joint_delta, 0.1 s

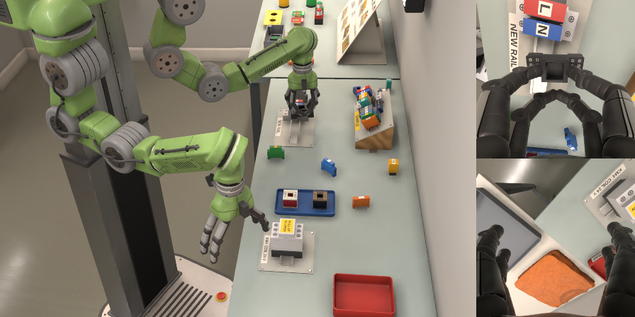R joints 1 -19 86 48 114 155 43, 486 -206 193, 0 0 -100, 35 94 0, 126, tips 18 -74 147, 18 74 147, -18 74 147, -18 -74 147. L joints 51 -25 59 75 55 -141 -142, 306 475 86, 1 1 -100, 83 56 1, 27, tips 18 20 146, 18 -23 146, -18 -3 145, -18 6 145. Torso joints 802. Base. Camera 1037 -947 1142, -46 64 -62, 84 53 -7

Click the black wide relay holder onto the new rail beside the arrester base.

R500502498499501499501500r500500500 L521480472543495502396485t500471485i500542476m500538469r500461470 B500500500
